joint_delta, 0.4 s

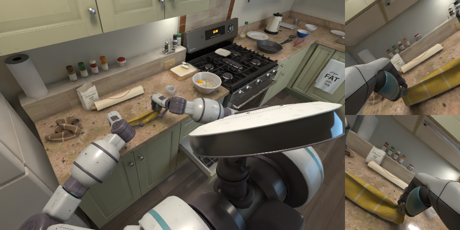R joints 64 48 -48 121 14 -72 58, 755 -190 1006, 40 -2 -92, 92 -1 40, 0, tips 21 45 154, 30 62 155, 6 60 153. L joints 77 40 -65 118 11 -79 68, 758 76 1009, 40 -1 -92, -92 1 -40, 0, tips 22 -48 154, 31 -65 155, 6 -62 154. Torso joints 487. Base. Camera 34 264 1796, 54 -45 -71, -61 -79 4

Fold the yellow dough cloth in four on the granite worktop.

R439518498536412530546500t505540482i499475488m501491495 L460517476535408512544500t504464483i498525488m500511494 B500500500
